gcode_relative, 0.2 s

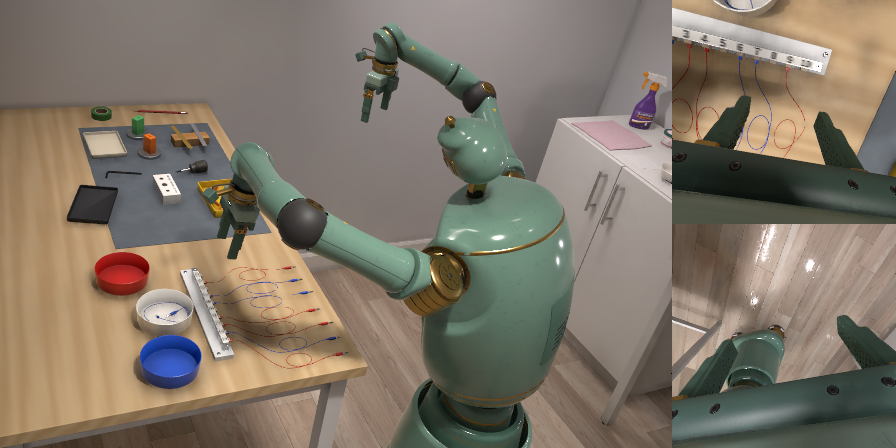R 579 -355 1056, 0 0 -100, 0 -100 0, 110. L 603 281 922, 11 14 -98, 80 -60 0, 70. Camera -174 1454 1912, 34 -77 -54, -86 -49 16

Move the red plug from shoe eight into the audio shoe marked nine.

M2
